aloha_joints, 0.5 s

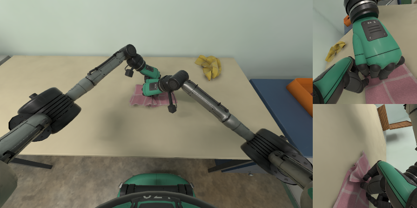R joints 44 22 -49 98 48 -59 -50, 535 27 795, 47 0 -88, 1 100 1, 0, tips 14 39 125, 16 53 126, 7 45 63, -10 42 57, -22 42 51. L joints 68 15 -56 55 85 -74 -64, 588 18 794, 0 0 -100, 1 100 0, 0, tips 14 -40 122, 17 -55 123, 7 -45 63, -10 -43 56, -22 -42 51. Torso joints 215. Base. Head 0 45. Camera 146 0 1254, 59 0 -81, 0 -100 0
[1.193, 0.257, -0.972, 0.965, 1.478, -1.289, -1.120, 0.00, 0.014, -0.040, 0.122, 0.017, -0.055, 0.123, 0.007, -0.045, 0.063, -0.010, -0.043, 0.056, -0.022, -0.042, 0.051, 0.773, 0.390, -0.851, 1.702, 0.833, -1.029, -0.873, 0.00, 0.014, 0.039, 0.125, 0.016, 0.053, 0.126, 0.007, 0.045, 0.063, -0.010, 0.042, 0.057, -0.022, 0.042, 0.051, 0.215, 0.000, 0.000, 0.000, 0.001, 0.786]

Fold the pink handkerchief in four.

[1.222, 0.277, -0.957, 1.017, 1.480, -1.333, -1.071, 0.00, 0.018, -0.059, 0.114, 0.019, -0.038, 0.115, 0.007, -0.045, 0.063, -0.010, -0.043, 0.056, -0.022, -0.042, 0.051, 0.812, 0.395, -0.835, 1.742, 0.849, -1.098, -0.840, 0.01, 0.016, 0.053, 0.120, 0.019, 0.038, 0.120, 0.007, 0.045, 0.063, -0.010, 0.043, 0.055, -0.021, 0.042, 0.051, 0.215, 0.000, 0.000, 0.000, 0.002, 0.786]
